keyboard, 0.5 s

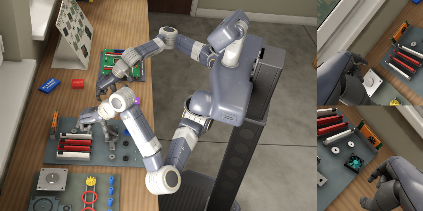R -112 1184 1358, 0 100 0, -95 0 -31, 19, tips 15 23 124, 15 71 126, 6 43 74, -10 40 66, -21 39 59. L -128 1043 1014, -1 100 0, 95 1 -32, 72, tips 15 13 123, 15 -106 123, 6 -43 74, -10 -40 66, -21 -39 59. Base. Camera 1293, 7 66 75, 99 -11 0

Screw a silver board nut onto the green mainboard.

B -8 40 -1.9
